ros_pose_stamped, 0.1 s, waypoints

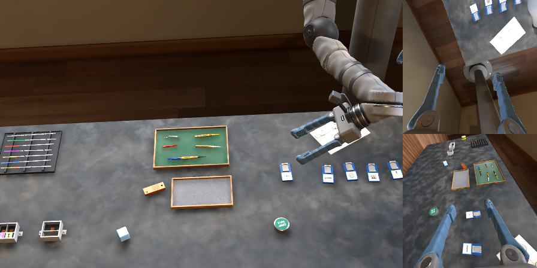R 685 -299 119, 10 -82 -56, -99 -12 0, 76. L 490 40 236, 0 0 -100, -38 -92 0, 124. Camera 1734 -422 1382, -65 -9 -76, -7 100 -6
right_pose: {position: {x: 0.6854, y: -0.2987, z: 0.1191}, orientation: {x: 0.661, y: -0.587, z: 0.352, w: 0.309}}
right_gripper: {position: 0.0756}
left_pose: {position: {x: 0.4900, y: 0.0399, z: 0.2358}, orientation: {x: 0.981, y: -0.195, z: 0.000, w: 0.001}}
left_gripper: {position: 0.1240}

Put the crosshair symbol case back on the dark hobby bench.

right_pose: {position: {x: 0.6850, y: -0.2972, z: 0.1268}, orientation: {x: 0.661, y: -0.588, z: 0.348, w: 0.310}}
